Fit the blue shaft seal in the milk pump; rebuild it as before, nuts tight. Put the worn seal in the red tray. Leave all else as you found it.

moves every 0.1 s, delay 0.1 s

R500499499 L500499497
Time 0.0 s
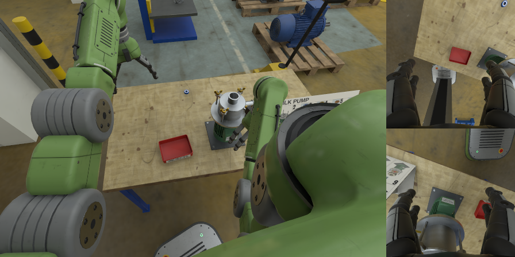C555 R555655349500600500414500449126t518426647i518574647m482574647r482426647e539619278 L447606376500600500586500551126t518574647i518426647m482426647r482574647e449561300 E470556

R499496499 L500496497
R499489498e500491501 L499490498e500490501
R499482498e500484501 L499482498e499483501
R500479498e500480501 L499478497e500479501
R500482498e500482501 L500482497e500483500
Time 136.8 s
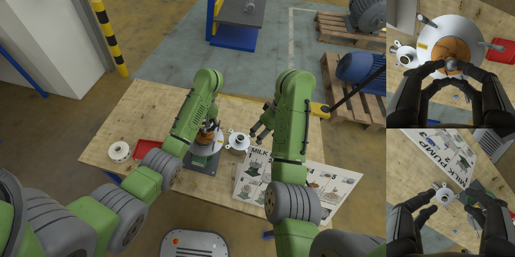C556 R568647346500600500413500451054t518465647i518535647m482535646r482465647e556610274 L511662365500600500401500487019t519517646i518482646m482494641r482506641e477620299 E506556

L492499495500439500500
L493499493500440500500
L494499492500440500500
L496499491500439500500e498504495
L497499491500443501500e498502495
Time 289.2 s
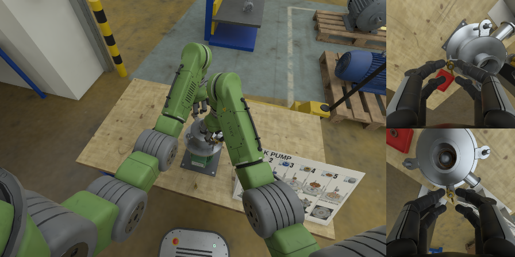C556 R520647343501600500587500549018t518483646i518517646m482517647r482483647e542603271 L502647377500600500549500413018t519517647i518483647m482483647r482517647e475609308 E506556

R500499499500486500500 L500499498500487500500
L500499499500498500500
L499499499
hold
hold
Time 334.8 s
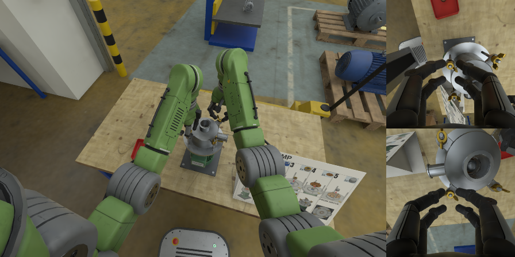C556 R528647370500600500404500527018t519483647i518517646m482517646r482484646e541606296 L495646351500600500529499596017t519517646i518484646m482484646r482517646e466607282 E506556

R500499499500438500500e501500502 L500499499500438500500e501499502
R500499498500438500500e500499502 L500499499500438500500e501500503
R500499498500438500500e500499502 L500499499500438500500e501500502
R500499499500438500500e500500500 L500499498500438500500e501500502
R500499499500438500500e499500502 L500499498500438500500e500499502
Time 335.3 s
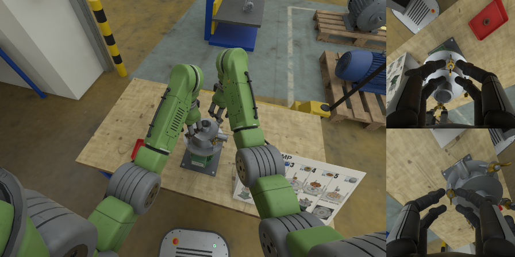C556 R528647370500600500434500425018t519483647i518517646m482517646r482484646e541606297 L495646351500600501426500568017t519517646i518484646m482484646r482517646e466607282 E506556

R500499499500438500500e499500502 L500500499500438500500e500499502
R500499499501438500500e500500502 L499500499500438500500e500500502
R500499498501438500500e500500501 L499499499500438500500e500501502
R500499498500438500500e500500499 L500499499500439500500e500501502
R500500498500438500500e500500501 L500499499500438500500e500500502
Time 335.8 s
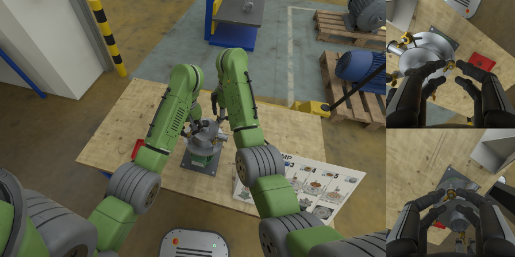C556 R528646370500600500539500408018t519483647i518517646m482517646r482484646e541606297 L494646350499600500407499463017t519517646i518484646m482484646r482517646e466606282 E506556

R500500499500438500500e500500502 L500500499500438500500e500500502
R500499499500438500500e499500502 L500500499500438500500e500500501
R500499499500438500500 L500499499500438500500
R500499499500438501500 L500499499501438500500
R500499498500438500500 L500499498501438500500
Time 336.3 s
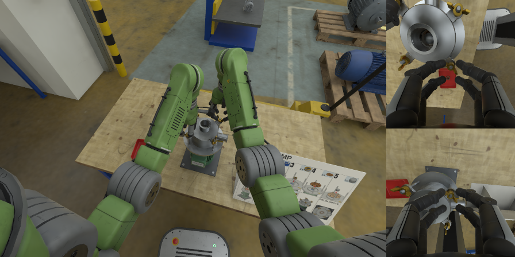C556 R528647370500600500600500496018t519483647i518517646m482517646r482484646e541606296 L494646351500600499493499400017t519517646i518484646m482484646r482517646e466607283 E506556

R500499498500443500500 L500500498500443500500
R500499498500463500500 L500499499500463500500
hold
R500499499 L500499498500498500500
hold
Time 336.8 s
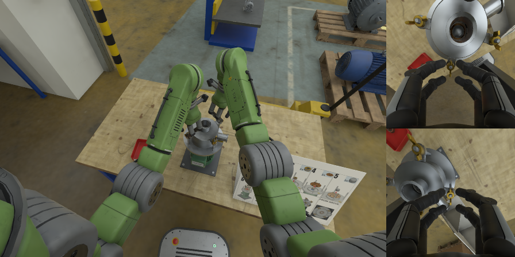C556 R528647369500600500574500567018t519483647i518517646m482517646r482484646e541598294 L495646351500600500565500424017t519517646i518484646m482484646r482517646e467611284 E506556

hold
L500500499
hold
R500504499t500505500i500495500m500496500r500504500e500496500 L500504499t500495500i500504500m500504500r500496500
R500512499500501500500e501496499 L499512499500501500500
R500514498t500505500m500496500e501500499 L499514499t500495500i500504500m500504500r500496500e500508501
Rt500505500i500495500m500495500r500504500 L500508499t500495500i500504500m500504500r500496500e499506499
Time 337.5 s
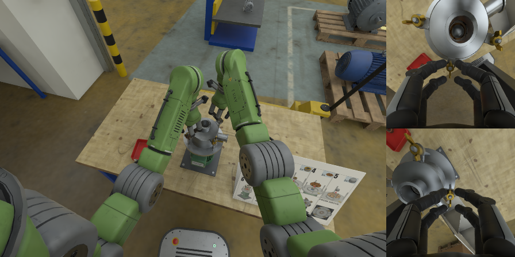C556 R528649370500600500575500566011t519487647i518514647m482515646r482486646e541597294 L494649351500600499565500424011t519513646i518486646m482486646r482514646e467613284 E506556

R500501499t500505500i500495500r500504500 Lt500495500i500504500m500504500r500496500
Rt500505500i500495500m500495500r500504500 Lt500495500i500504500m500504500r500496500
R501499499500513500500t500500499i500495500m500495500r500504500 L500499498501514500500t499500500i500505500m500505500r500496500
R501500499500536500500t500499499i500499500m500495500r500504500 L499500499500537500500t500501500i500505500m500501500r500496500
R501500499500554500500m500500499r500504500 L500500499500554500500t500498499i500502499m500501499r500499499
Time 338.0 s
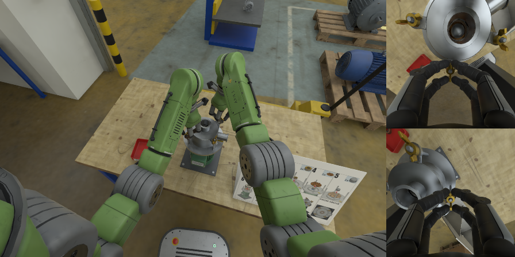C556 R528650370500600500579500561002t519491647i518509647m482509647r482491646e541597294 L495650351500600500559500419002t518508647i518490647m482491647r482509647e466614284 E506556

R500500498500561500500t500507498i500495497m500495497r500503498 L500500499500560500500t500493498i500507497m500506497r500493497
R500500499500562500500t500511496i500489495m500489495r500508496 L500499499500561500500t500489496i500511494m500512495r500488494
R500500499500562499500t500514495i500485493m500484493r500512494 L499499499500562500500t500489495i500515492m500514493r500484492
R500499499500562499500t500512495m500484493r500512494 L499499499500562500500i500516492m500512494e499486498
R500499499501562500500 L500499500500562500500r500484493
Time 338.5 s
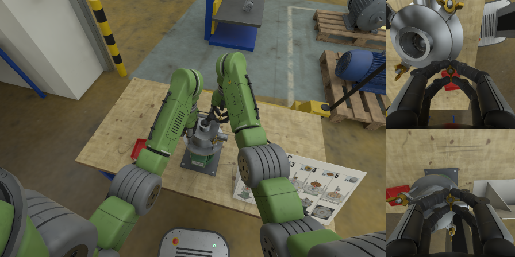C556 R528650370500600499592500461000t519492647i518507646m482508646r482493646e541603295 L495650351500600500459500409000t518506646i518492646m482494645r482509646e466609282 E506556

R500499499501562500500 L500499500500562500500i500514493
R500499499500562500500i500485493r500512494 L500499500500562499500i500515493m500511495r500486494
R499499499499562500500e500503503 L500499500500562499500e500498501
R500499499500562500500 L500499500501561500500
R500499499500562500500e500503501 L500499500501562500500e501500501
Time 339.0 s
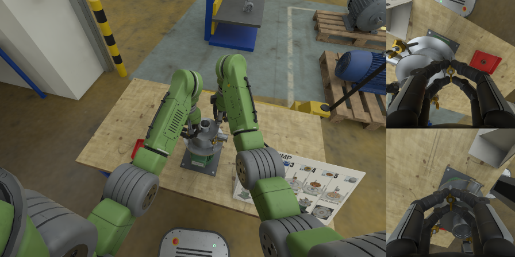C556 R528651370500600500505500400000t519492647i518507646m482508646r482493646e541608296 L494651351500600499400500497000t518506646i518492646m482494645r482509646e465605281 E506556

R500499500500562500500e500500502 L501499500500562500500i500514494r500484493e501501502
R500499500500561500500e500497502 L501499500500562500500e501502503
R500499500500561500500e500497501 L501499500500562500500e501501502
R500499500500562500500 L501499500500562500500
R500499500500562500500e500502503 L502499500500562500500i500515492r500485493e501500501
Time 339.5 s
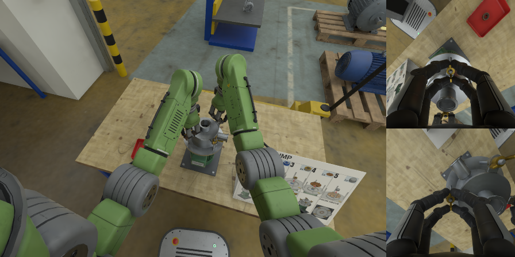C556 R528651370500600500413500451000t519492647i518507646m482508646r482493646e541608296 L494651351500600500454500589000t519506646i518491646m482494645r482509646e465605281 E506556

R500499500500562500500e500499502 L502499499500562500500e501503502
R500499500500562500500 L502499499500562499500i500514493m500512494
R501499500500562500500e500502503 L502499499500562499500e500499501
R501499499501562500500e500500502 L502499499500562500500e501502501
R501499499501562500500m500487494e500498500 L502499498500562500500e501503501
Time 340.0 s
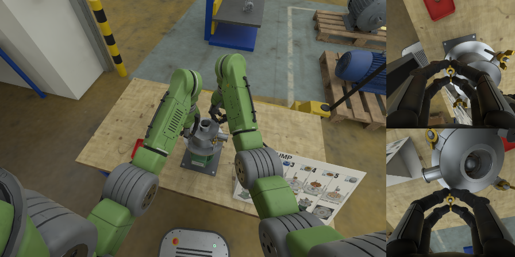C556 R528651370500600500418500558000t519492647i518506646m482507646r482492646e541609296 L494651351500600500560500580000t519506646i518491646m482493646r482508646e465604281 E506556

R501499499500562500500e500497500 L501499498500562500500e500501501
R501499499500562500500 L501499498500561500500
R501499499500562500500e500502503 L501499498500561500500i500516493e500500501
R501499499500562500500 L501499498500562499500
R501499499500562500500e500502503 L500499498500562499500i500515494m500513494e500498501
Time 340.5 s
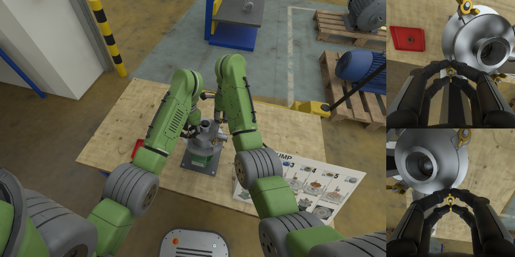C556 R528651369500600500516500599000t519492647i518506646m482508646r482493646e541609296 L494651351500600500598500481000t519506646i518491646m482493645r482508646e465604281 E506556

R501499499501549499500 L500499498500549500500
R501499499501525499500 L500499499500525500500
hold
hold
hold
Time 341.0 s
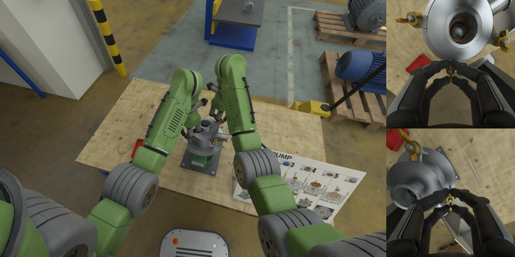C556 R528651370500600500574500567000t519492647i518506646m482508646r482492646e541612297 L495651351500600499565499424000t519506646i518491647m482493645r482508646e465603281 E506556

R500498499t500506497i500492496m500493497r500507497 L500498498t500495498i500508497m500507497r500493497
R500497499500500500500t500501500i500499500m500499500r500501500 L500497498t500499500i500500501m500501500r500499500
R500494499t500499500i500501500m500501500r500499500 L500494499t500501500i500499500m500499500r500501500
R500490498t500499500i500502500m500502500r500499500 L500490498t500502500i500499500m500499500r500502500
R500488498t500498499i500502499m500502499r500498499 L500488498t500502499i500498499m500498499r500502499
R500490498500496500500t500498499i500503499m500503499r500498499 L500489498501496500500t500502499i500497499m500497499r500502499
